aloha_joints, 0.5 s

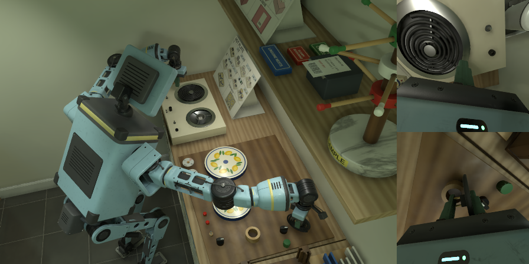R joints 138 76 -101 36 -90 94 35, 405 -790 51, 0 -1 -100, -97 -25 1, 33. L joints 136 33 -92 76 -81 97 -108, 616 221 108, -1 0 -100, -48 88 1, 0. Torso joints 284. Base. Camera -410 -1169 1420, 45 55 -70, 73 -68 -6
[2.380, 0.571, -1.613, 1.319, -1.420, 1.687, -1.888, 0.00, 2.406, 1.327, -1.756, 0.631, -1.577, 1.638, 0.619, 0.30, 0.284, 0.000, 0.000, 0.000]

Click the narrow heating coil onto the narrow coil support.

[2.378, 0.571, -1.614, 1.318, -1.421, 1.685, -1.888, 0.00, 2.558, 1.305, -1.817, 0.624, -1.618, 1.721, 0.622, 0.00, 0.286, 0.000, 0.000, 0.000]
